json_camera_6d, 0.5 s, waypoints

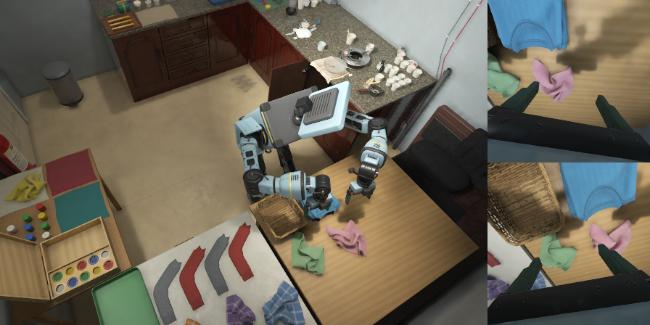R 353 241 1525, 4 68 73, 93 -30 22, 108. L 575 183 1578, 4 71 70, 96 -22 16, 109. Base. Camera 2361, 3 -56 -83
{"right": {"position": [0.353, 0.241, 1.525], "rotation": [-0.371, -0.667, 0.646, 0.928, -0.299, 0.224], "gripper": 0.108}, "left": {"position": [0.575, 0.183, 1.578], "rotation": [-0.270, -0.668, 0.694, 0.962, -0.220, 0.162], "gripper": 0.109}, "base": [0.000, 0.000, 0.000]}

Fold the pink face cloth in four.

{"right": {"position": [0.385, 0.268, 1.541], "rotation": [-0.628, -0.564, 0.537, 0.776, -0.506, 0.377], "gripper": 0.079}, "left": {"position": [0.591, 0.210, 1.605], "rotation": [-0.028, -0.673, 0.739, 1.000, -0.011, 0.028], "gripper": 0.084}, "base": [0.000, 0.000, 0.000]}
